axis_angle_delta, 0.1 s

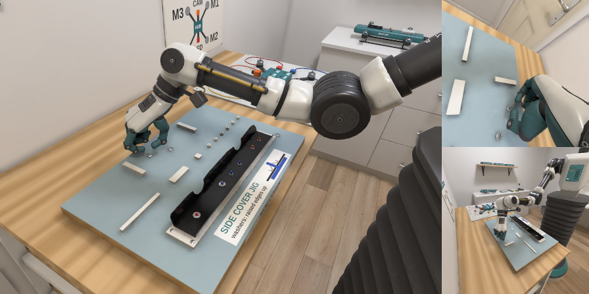R 630 -204 41, 5 -7 -100, 73 68 -1, 5, tips 17 33 106, 18 62 108, 7 43 74, -10 40 65, -22 39 59. Base. Camera 364 276 459, 15 -78 -61, -97 -22 4

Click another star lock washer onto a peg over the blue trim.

position: 0.0 0.0 -0.6; gripper: 0.5; thumb: 0.0 0.0 0.0; index: 0.0 0.0 0.0; middle: 0.0 0.0 0.0; ring: 0.0 0.0 0.0; little: 0.0 0.0 0.0
base: 0.0 0.0 0.0
